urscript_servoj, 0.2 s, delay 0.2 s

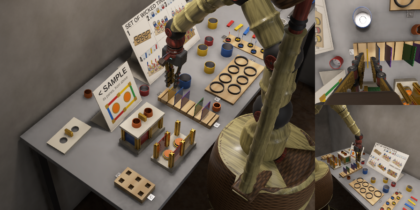R joints 7 5 36 103 1 36 77, 499 -58 111, -2 1 -100, -100 -9 2, 16. Torso joints 258. Base. Camera -300 985 1398, 44 -52 -74, -75 -66 2
servoj([0.1283, 0.0917, 0.6235, 1.8060, 0.0115, 0.6347, 1.3387])
rq_move(224)
set_torso([0.258])
set_base([0.000, 0.000, 0.0000])

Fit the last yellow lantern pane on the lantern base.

servoj([0.1253, 0.1293, 0.6580, 1.7975, 0.0025, 0.5608, 1.3484])
